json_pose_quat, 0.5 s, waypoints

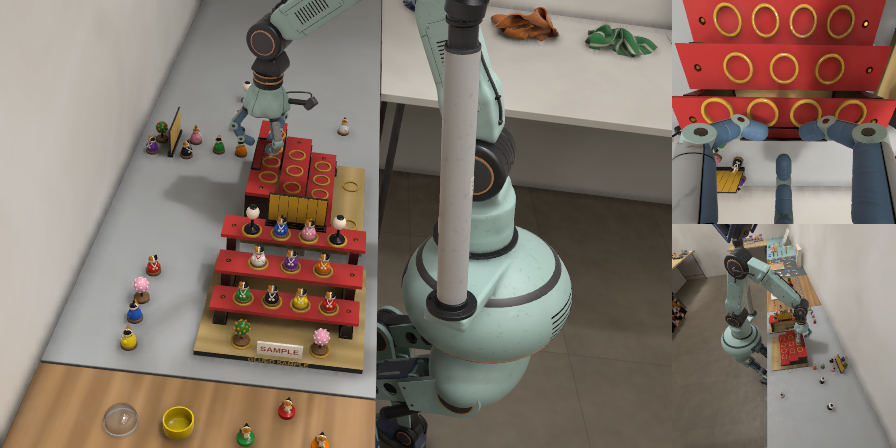R 397 73 885, 0 0 -100, -1 100 0, 38, tips 0 -27 132, 23 13 132, -24 13 132. Base. Camera -382 1190 1808, 36 -69 -63, -83 -54 11
{"arm": {"position": [0.397, 0.073, 0.885], "rotation": [0.002, 0.006, -1.000, -0.001], "gripper": 0.038, "thumb": [0.000, -0.027, 0.132], "index": [0.023, 0.013, 0.132], "middle": [-0.024, 0.013, 0.132]}, "base": [0.000, 0.000, 0.000]}

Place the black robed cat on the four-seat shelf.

{"arm": {"position": [0.397, 0.073, 0.899], "rotation": [-0.001, 0.007, -1.000, 0.002], "gripper": 0.039, "index": [0.023, 0.014, 0.133], "middle": [-0.024, 0.014, 0.132]}}
